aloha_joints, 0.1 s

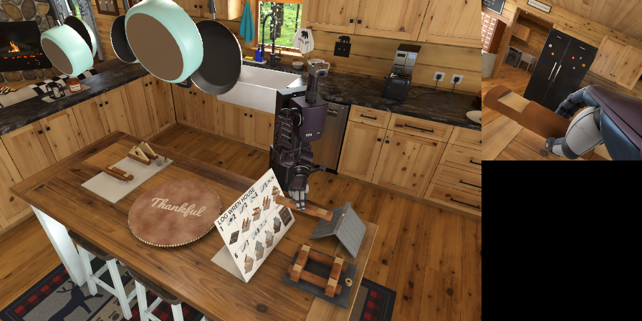R joints 77 31 -21 54 5 -68 46, 706 -407 1246, 52 -10 -85, 57 -71 43, 31, tips 13 18 104, 20 61 105, 5 61 105, -9 35 47, -18 35 42. Torso joints 732. Base. Camera 1410 -905 2043, -77 28 -58, 35 94 -1
[1.339, 0.539, -0.363, 0.951, 0.093, -1.188, 0.804, 0.38, 0.013, 0.018, 0.104, 0.020, 0.061, 0.105, 0.005, 0.061, 0.105, -0.009, 0.035, 0.047, -0.018, 0.035, 0.042, 0.732, 0.000, 0.000, 0.000]

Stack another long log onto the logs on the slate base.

[1.336, 0.543, -0.361, 0.958, 0.095, -1.192, 0.804, 0.19, 0.014, 0.030, 0.102, 0.019, 0.055, 0.104, 0.005, 0.055, 0.103, -0.008, 0.035, 0.047, -0.018, 0.034, 0.043, 0.732, 0.029, 0.028, 0.000]
